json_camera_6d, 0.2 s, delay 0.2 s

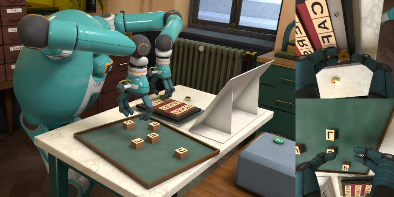R -41 63 1099, -6 94 34, -78 -26 57, 38, tips 0 -28 129, 12 26 131, -12 26 131. L 54 -9 1458, -6 93 35, -63 -31 71, 30, tips 0 24 129, 12 -23 131, -12 -23 131. Base. Camera 523, 6 -94 -34
{"right": {"position": [-0.041, 0.063, 1.099], "rotation": [-0.625, 0.232, -0.745, -0.778, -0.257, 0.573], "gripper": 0.038, "thumb": [0.000, -0.028, 0.129], "index": [0.012, 0.026, 0.131], "middle": [-0.012, 0.026, 0.131]}, "left": {"position": [0.054, -0.009, 1.458], "rotation": [-0.777, 0.181, -0.603, -0.627, -0.309, 0.715], "gripper": 0.030, "thumb": [0.000, 0.024, 0.129], "index": [0.012, -0.023, 0.131], "middle": [-0.012, -0.023, 0.131]}, "base": [0.000, 0.000, 0.000]}

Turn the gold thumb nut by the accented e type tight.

{"right": {"position": [-0.041, 0.063, 1.099], "rotation": [-0.625, 0.233, -0.745, -0.778, -0.257, 0.573], "gripper": 0.038, "thumb": [0.000, -0.028, 0.129], "index": [0.012, 0.026, 0.131], "middle": [-0.012, 0.027, 0.131]}, "left": {"position": [0.054, -0.008, 1.459], "rotation": [-0.777, 0.183, -0.603, -0.627, -0.306, 0.716], "gripper": 0.012, "thumb": [0.000, 0.013, 0.130], "index": [0.012, -0.012, 0.131], "middle": [-0.012, -0.012, 0.131]}, "base": [0.000, 0.000, 0.000]}
